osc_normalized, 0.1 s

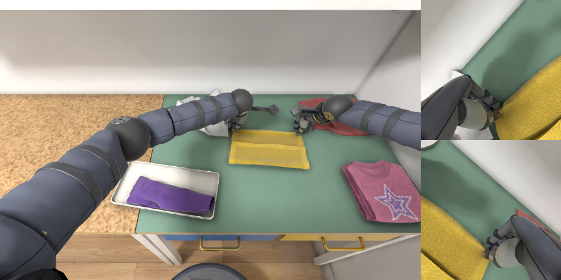R 650 -280 818, -8 -1 -100, 99 9 -8, 0, tips 14 40 125, 21 53 126, 4 50 125, -12 47 121, -27 49 109. L 651 -49 818, -7 6 -100, -100 5 7, 0, tips 16 -37 125, 24 -50 126, 4 -48 125, -12 -47 121, -28 -49 109. Base. Head 5 52. Camera 124 7 1401, 61 5 -79, 9 -100 0

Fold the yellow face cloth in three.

[0.000, 0.000, 0.000, 0.000, 0.000, 0.000, 1.00, 0.000, 0.000, 0.000, 0.000, 0.000, 0.000, 0.000, 0.000, 0.000, 0.000, 0.000, 0.000, 0.000, 0.000, 0.000, 0.000, 0.000, 0.000, 0.000, 0.000, 0.000, 1.00, 0.000, 0.000, 0.000, 0.000, 0.000, 0.000, 0.000, 0.000, 0.000, 0.000, 0.000, 0.000, 0.000, 0.000, 0.000, 0.000, 0.000, 0.000, 0.000, 0.000]
